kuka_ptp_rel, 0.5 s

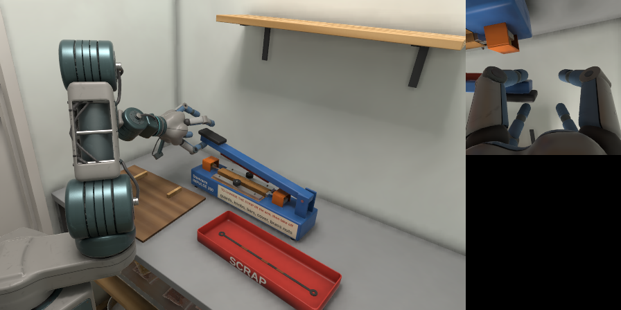R joints 32 -87 19 126 58 -13 10, 671 89 190, 95 -9 -29, 29 58 76, 83, tips 0 -51 157, 51 0 157, 0 51 157, -51 0 157. Torso joints 586. Base. Camera -69 -572 587, 74 51 -44, 60 -80 6

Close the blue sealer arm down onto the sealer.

PTP_REL {A1 -5.27, A2 3.23, A3 9.16, A4 -3.62, A5 2.92, A6 4.28, A7 -0.60}
GRIP(82.5)
